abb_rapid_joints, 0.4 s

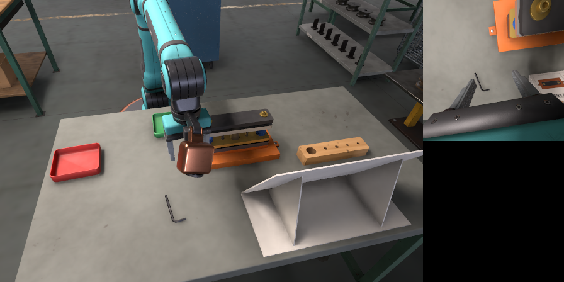R joints -22 16 80 0 84 0, 763 288 138, -1 0 -100, -38 93 1, 80. Camera 1274 381 668, -72 -5 -69, -8 100 1
MoveAbsJ [-22.2,15.9,80.2,0.3,83.9,-0.1], vmax, fine, tool0;
g_MoveTo 80.0;

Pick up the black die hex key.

MoveAbsJ [-17.2,23.4,75.2,-0.2,81.3,-9.4], vmax, fine, tool0;
